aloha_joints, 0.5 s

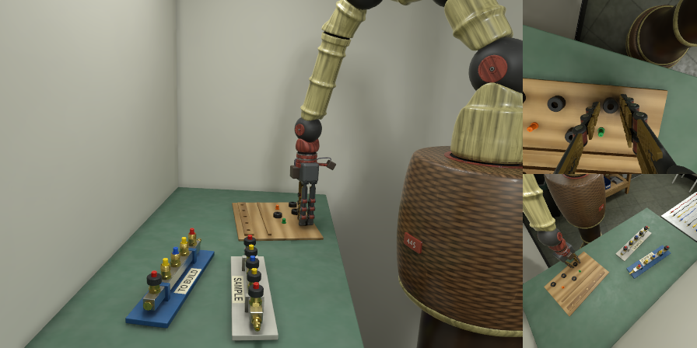R joints 61 34 44 86 0 17 -60, 280 -452 875, 0 0 -100, 2 100 0, 37. Torso joints 410. Base. Camera 771 769 1333, -27 -93 -24, -96 27 3
[1.068, 0.585, 0.760, 1.495, -0.002, 0.302, -1.046, 0.28, 0.410, 0.000, 0.000, 0.000]

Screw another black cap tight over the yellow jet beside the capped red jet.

[1.067, 0.593, 0.762, 1.489, -0.002, 0.298, -1.044, 0.18, 0.410, 0.000, 0.000, 0.000]
